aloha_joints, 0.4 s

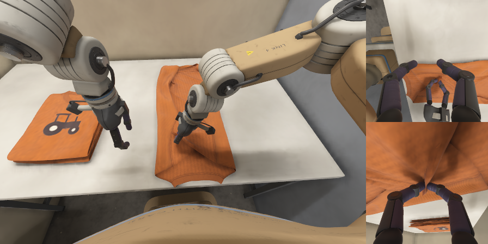R joints 102 8 -109 107 -55 -7 35, 362 -15 829, 14 29 -95, -90 44 0, 1, tips 0 -11 143, 0 7 143. L joints 124 16 -106 119 -69 23 13, 321 136 933, 0 0 -100, 100 0 0, 40, tips 0 29 146, 0 -28 146. Torso joints 430. Base. Head -6 54. Camera 101 -7 1288, 57 -6 -82, -10 -99 0
[2.172, 0.276, -1.851, 2.071, -1.210, 0.410, 0.220, 0.32, 0.000, 0.029, 0.146, 0.000, -0.028, 0.146, 1.786, 0.138, -1.896, 1.874, -0.962, -0.114, 0.605, 0.01, 0.000, -0.011, 0.143, 0.000, 0.007, 0.143, 0.430, 0.000, 0.000, 0.000, -0.101, 0.951]

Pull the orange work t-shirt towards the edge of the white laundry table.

[2.172, 0.276, -1.851, 2.071, -1.210, 0.410, 0.220, 0.32, 0.000, 0.029, 0.146, 0.000, -0.028, 0.146, 1.786, 0.138, -1.896, 1.874, -0.962, -0.114, 0.605, 0.28, 0.000, -0.026, 0.146, 0.000, 0.026, 0.147, 0.430, 0.000, 0.000, 0.000, -0.101, 0.948]
